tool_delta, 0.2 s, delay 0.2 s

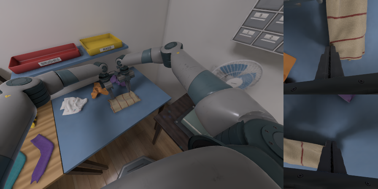R -106 601 562, 10 99 -13, 82 -1 57, 2. L -235 602 480, 10 98 -14, 55 -17 -82, 2. Base. Head -23 49. Camera 651, 0 76 65, 100 0 0

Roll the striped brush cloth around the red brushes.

R509500503500500500498 L500492504500500500498 B500500500
